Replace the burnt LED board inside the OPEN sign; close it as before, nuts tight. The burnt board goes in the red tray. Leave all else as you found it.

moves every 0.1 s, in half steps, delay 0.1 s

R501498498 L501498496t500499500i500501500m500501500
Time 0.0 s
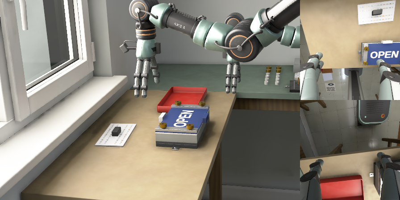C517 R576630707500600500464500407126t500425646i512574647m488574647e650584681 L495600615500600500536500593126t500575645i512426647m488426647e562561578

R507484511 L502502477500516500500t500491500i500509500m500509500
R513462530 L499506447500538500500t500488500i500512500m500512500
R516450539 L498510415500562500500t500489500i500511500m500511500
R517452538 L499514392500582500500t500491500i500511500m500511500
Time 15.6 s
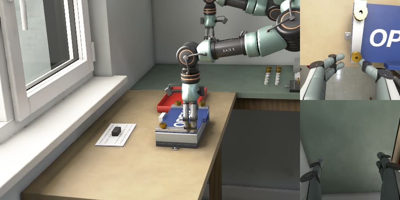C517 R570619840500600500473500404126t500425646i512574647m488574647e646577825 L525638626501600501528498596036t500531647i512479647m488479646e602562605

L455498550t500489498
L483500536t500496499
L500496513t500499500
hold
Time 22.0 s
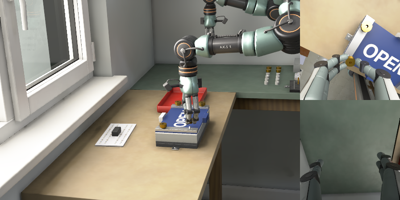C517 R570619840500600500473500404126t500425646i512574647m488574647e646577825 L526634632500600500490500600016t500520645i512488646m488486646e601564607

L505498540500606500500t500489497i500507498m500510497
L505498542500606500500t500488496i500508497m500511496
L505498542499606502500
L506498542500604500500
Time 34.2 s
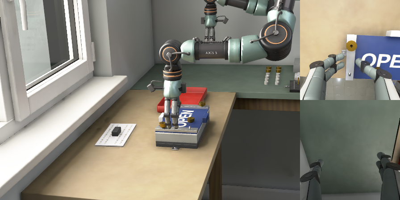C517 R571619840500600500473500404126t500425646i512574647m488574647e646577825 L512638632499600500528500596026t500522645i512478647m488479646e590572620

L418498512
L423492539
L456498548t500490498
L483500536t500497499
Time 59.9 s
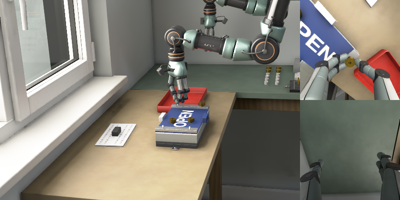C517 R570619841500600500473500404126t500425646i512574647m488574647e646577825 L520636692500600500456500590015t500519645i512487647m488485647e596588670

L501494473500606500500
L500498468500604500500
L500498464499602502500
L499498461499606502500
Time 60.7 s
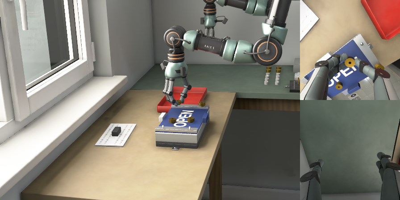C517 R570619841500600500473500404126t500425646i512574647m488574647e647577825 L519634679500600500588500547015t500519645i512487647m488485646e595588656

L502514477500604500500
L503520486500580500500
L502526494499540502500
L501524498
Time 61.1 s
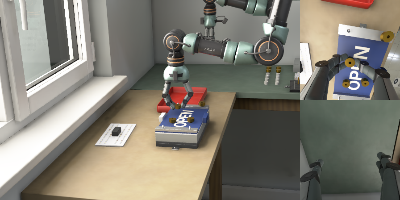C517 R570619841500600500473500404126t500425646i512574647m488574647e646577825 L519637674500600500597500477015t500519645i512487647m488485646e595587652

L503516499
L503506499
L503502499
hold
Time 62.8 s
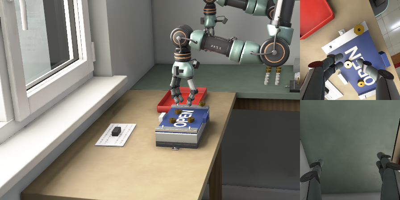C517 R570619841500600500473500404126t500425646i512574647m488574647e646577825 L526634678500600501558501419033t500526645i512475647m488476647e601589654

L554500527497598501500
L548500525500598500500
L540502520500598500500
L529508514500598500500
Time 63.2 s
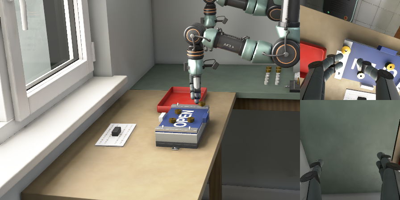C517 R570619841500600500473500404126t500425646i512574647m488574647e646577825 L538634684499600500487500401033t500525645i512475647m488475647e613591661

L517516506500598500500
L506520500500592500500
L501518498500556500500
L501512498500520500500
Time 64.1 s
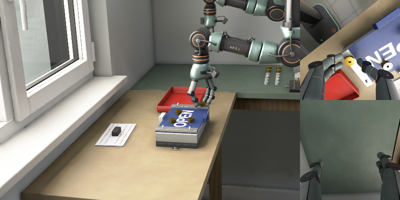C517 R570619841500600500473500404126t500425646i512574647m488574647e646577825 L542639686500600500419500441033t500525645i512476647m488475647e618591664

L501500498499496502500t500496500m500505500
Lt500496500i500506500m500505500
L503498499500496500500t500496500i500506500m500505500
L503498499500490500500t500496500i500506500m500505500
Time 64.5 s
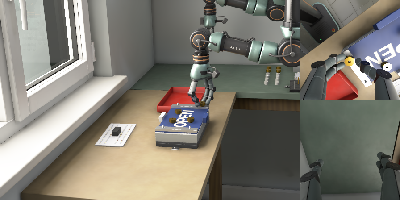C517 R570619841500600500473500404126t500425646i512574647m488574647e646577825 L542639686499600500421499439021t500520645i512482647m488481647e618591664

L501498498500452500500t500501500i500506500m500505500
L501498498500412500500t500499499i500502499m500501499
L501500498502396501500t500491497i500507497m500506497
L498500499502390501500t500483493i500512494m500512494
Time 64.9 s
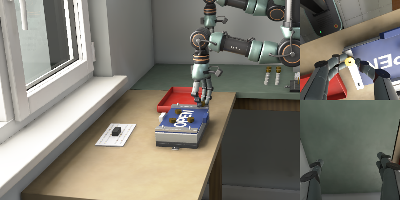C517 R570619841500600500473500404126t500425646i512574647m488574647e646577825 L542639686500600499447499415018t500520645i512486647m488484647e618591664

L498498499502388501500t500479491i500516493m500517493
L498498499500392500500
L498496499500390500500
L496496499502388501500
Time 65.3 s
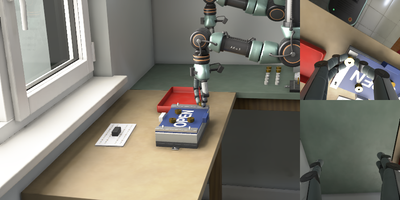C517 R570619841500600500473500404126t500425646i512574647m488574647e646577825 L542639686500600500526500403014t500517645i512487646m488485646e618591664

L497498497502392501500
L497498497500390500500
L497496497499388502500
L498496495499390502500
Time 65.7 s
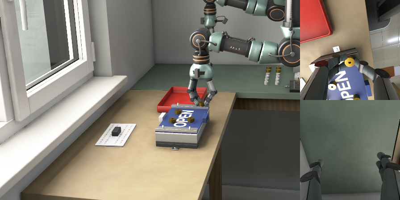C517 R570619841500600500473500404126t500425646i512574647m488574647e646577825 L542639686501600500589500454014t500517645i512488646m488485646e618591664

L498498495500392500500
L499498496500388500500
L500498494500388500500
L500498494502388501500
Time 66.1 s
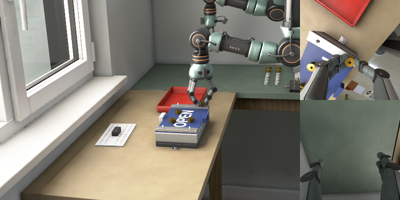C517 R570620841500600500473500404126t500425646i512574647m488574647e646577825 L542639686500600500594500535014t500517645i512488646m488485646e618591664

L500498494500390500500
L502498494500396500500
L502498494500434500500
L502498494500478500500
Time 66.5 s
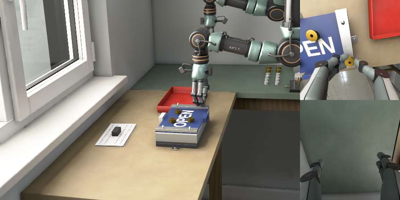C517 R570619841500600500473500404126t500425646i512574647m488574647e646577825 L542639686500600500539500592014t500517645i512488646m488485646e618591664

hold
hold
L503498497499500502500t500485494i500510496m500511496
L503498497499498502500t500495498i500504499m500504499
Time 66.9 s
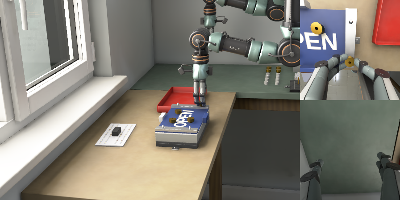C517 R570619841500600500473500404126t500425646i512574647m488574647e646577825 L542639686500600501530499596014t500517645i512488646m488485646e618591664

L502498494500498500500t500501500i500499500m500499500
L508498494500498500500t500502500i500498500m500498500
L539498486t500503500i500497500m500497500
L563498477i500497500m500497500
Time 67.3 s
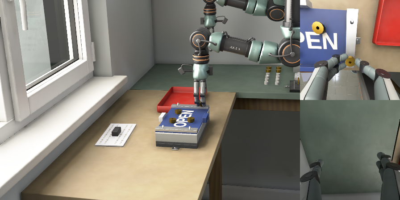C517 R570619841500600500473500404126t500425646i512574647m488574647e646577825 L542639686499600500528500596018t500520645i512486647m488484646e618591663

L536498474501500498500i500500499m500497500
L482498479t500499500i500496499
L434500494t500500501i500496500m500498500
L413500512i500496500m500498500
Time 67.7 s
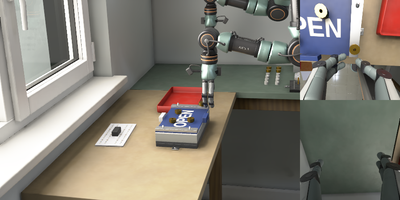C517 R571619841500600500473500404126t500425646i512574647m488574647e646577825 L547638681499600500527500596023t500522645i512483646m488481646e622590658

L420496536t500498499
L456500548t500490497
L512498538t500497499
L559496514499500502500
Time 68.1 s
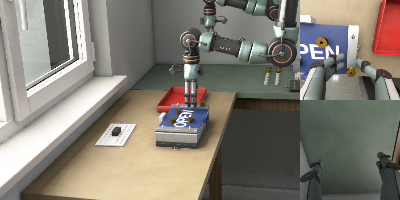C517 R570620841500600500473500404126t500425646i512574647m488574647e646577825 L533639689500600500528500596027t500523645i512479646m488479646e609591666

L587496494
L596500485t500501500
L567500472m500510498
L528500461i500511498m500504500
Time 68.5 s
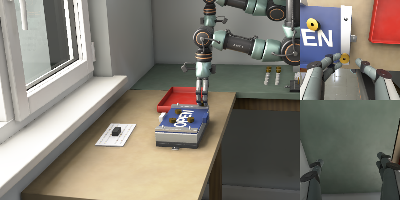C517 R570619840500600500473500404126t500425646i512574647m488574647e647577825 L547638688499600500528501596033t500522645i512469648m488476647e624590669

L486500461m500501500
L460502474i500501500
L433500492
L416498511
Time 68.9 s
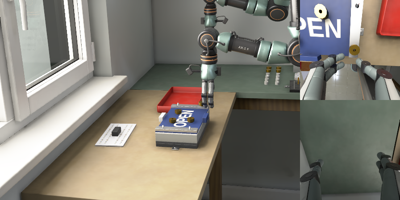C517 R570619841500600500473500404126t500425646i512574647m488574647e646577825 L545639681500600500528500596027t500523645i512479646m488479646e618590658

L424494535t500495499
L462498548t500489498
L512498538t500496499
L557498513t500499500
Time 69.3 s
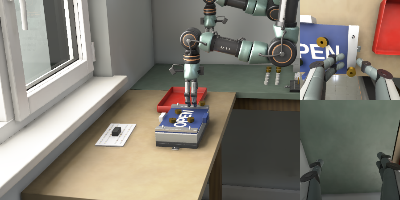C517 R570620841500600500473500404126t500425646i512574647m488574647e646577825 L533638689500600500528500596027t500523645i512479646m488479646e609591667

L586498496
L596500485
L567500470m500510498
L531500460i500512498
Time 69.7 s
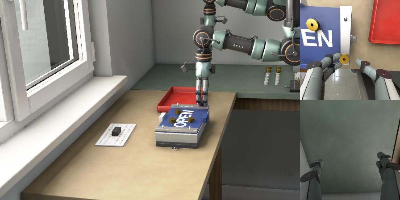C517 R570619840500600500473500404126t500425646i512574647m488574647e647577825 L547638688499600500528501596033t500522645i512468648m488475647e624590669

L485498463i500505499m500501500
L458500475i500501500
L431500491
L418498510
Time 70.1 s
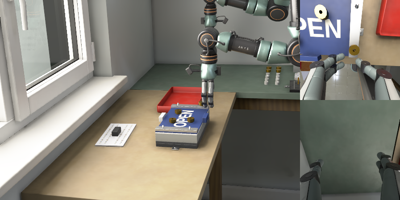C517 R570619841500600500473500404126t500425646i512574647m488574647e646577825 L547638682499600500528500596026t500522645i512479646m488479646e622590658

L424494535
L460500550t500489498
L512500540t500497499
L555498513t500499500
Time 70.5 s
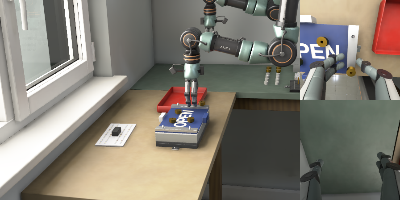C517 R570620841500600500473500404126t500425646i512574647m488574647e646577825 L533638689500600500528500596027t500523645i512479647m488479646e609591667

L585496493t500501500
L597500483
L567500472m500510498
L530500462i500511498m500504499
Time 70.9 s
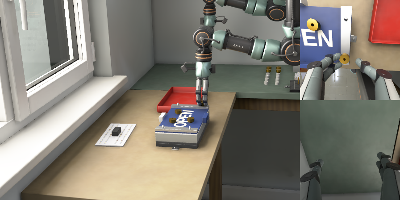C517 R570619840500600500473500404126t500425646i512574647m488574647e647577825 L547638688499600500528501596033t500522645i512469648m488476647e624590668

L486498461i500505499m500501500
L459500473i500502499
L431500491
L418498512i500499500
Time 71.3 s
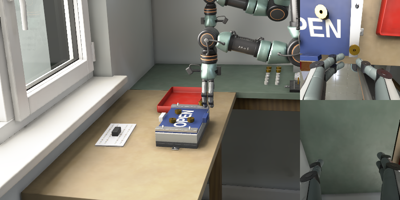C517 R570619841500600500473500404126t500425646i512574647m488574647e646577825 L547638681500600500528500596027t500523645i512479646m488479647e622590658

L424494535
L456500548t500489498
L486500535t500496500
L501496511t500499500
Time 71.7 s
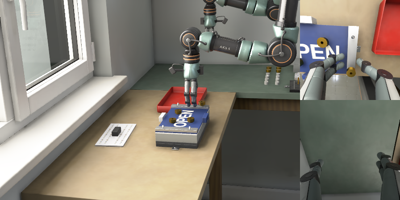C517 R570620841500600500473500404126t500425646i512574647m488574647e646577825 L533638689500600500528500596028t500523645i512478646m488479647e609591667

hold
hold
L501500498
hold
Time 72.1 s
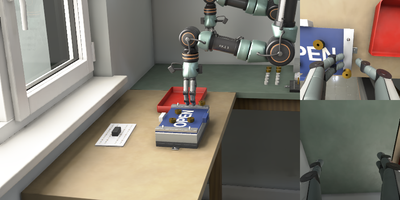C517 R570619841500600500473500404126t500425646i512574647m488574647e647577825 L533638690500600500528500596027t500522645i512478646m488479647e609590669

L498500499
L500500500
L501500498
hold
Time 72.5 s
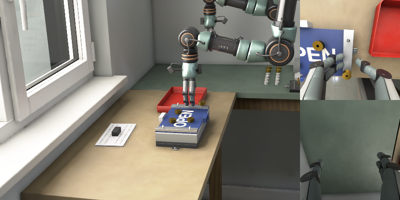C517 R570619841500600500473500404126t500425646i512574647m488574647e646577825 L532638690500600500528500596027t500522645i512478646m488479647e609590669

hold
hold
L532498500
L564498499
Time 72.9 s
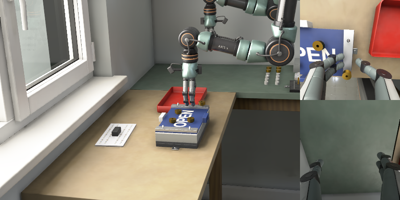C517 R570619841500600500473500404126t500425646i512574647m488574647e646577825 L533638690500600500528500596027t500522645i512478646m488479647e608590669

L587498494
L594500486
L567500472i500502500m500510498
L529500459i500511498m500504499
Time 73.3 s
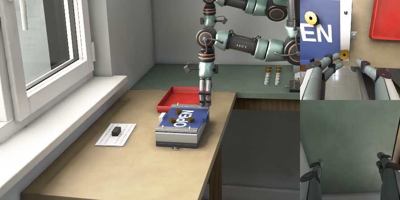C517 R570619840500600500473500404126t500425646i512574647m488574647e646577825 L549638688500600500528500596031t500522645i512472648m488477647e625590668

L488500462m500501500
L459502473i500502500
L431500493
L418498512
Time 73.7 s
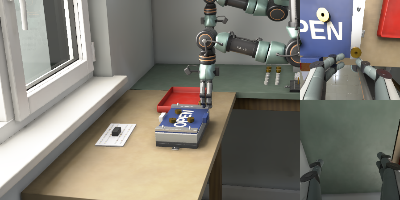C517 R570619841500600500473500404126t500425646i512574647m488574647e646577825 L545638681500600500528500596027t500523645i512479647m488479647e622590658

L424494535
L460500548t500490498
L512498538
L556496515t500499500
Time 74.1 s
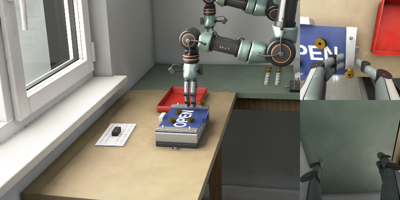C517 R569620841501600500473500404126t500425646i512574647m488574647e646577825 L535638690500600500528500596026t500522645i512479647m488479647e611591668

L586498496
L596500485
L567500470m500510497
L524500460i500510498m500504499
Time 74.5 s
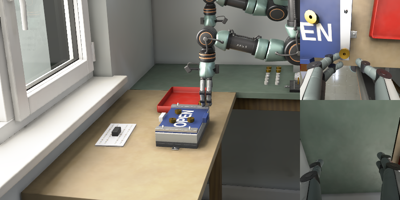C517 R570619840500600500473500404126t500425646i512574647m488574647e647577825 L550638687499600500528500596030t500522645i512473648m488477647e625590668

L485500463m500501500
L458500475i500501499
L433500492
L418498510i500499500
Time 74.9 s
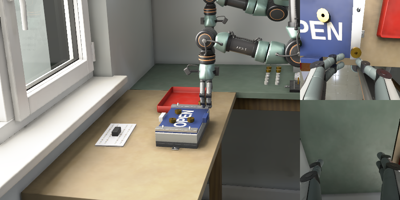C517 R570619841500600500473500404126t500425646i512574647m488574647e646577825 L545638681500600500528500596027t500523646i512479646m488479647e622590658

L424494535
L463500546t500490498
L520500522t500497499
L561498483
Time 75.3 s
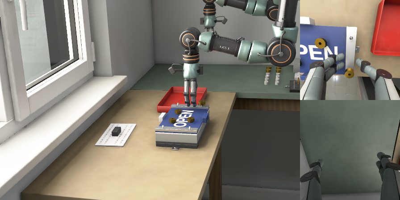C517 R570620841500600500473500404126t500425646i512574647m488574647e646577825 L534638689500600500528500596027t500522645i512479646m488479647e609591666

L555496475
Lt500501500
L501500498
hold
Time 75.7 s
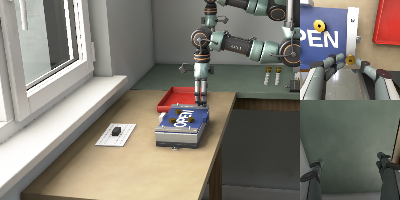C517 R571619840500600500473500404126t500425646i512574647m488574647e647577825 L543638685499600500528500596027t500522645i512478646m488479647e618591663

hold
hold
L508498496
L508496496
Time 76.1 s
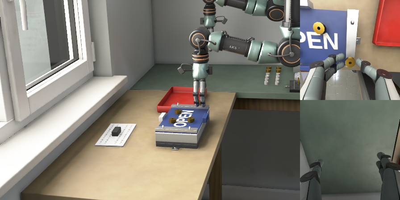C517 R570620841500600500473500404126t500425646i512574647m488574647e646577825 L542638686500600500528500596027t500523645i512478646m488479647e618591664

hold
hold
L500500500
hold
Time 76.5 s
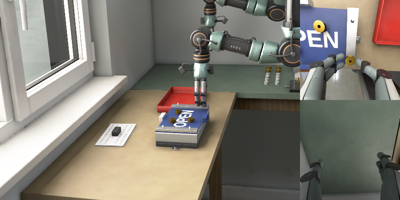C517 R570619841500600500473500404126t500425646i512574647m488574647e646577825 L542638686500600500527500596027t500523645i512478646m488479647e618591664

Lt500496500i500505500m500505500
L503500499500498500500
Lt500496500m500506500
L501500498500496500500i500505500m500506500
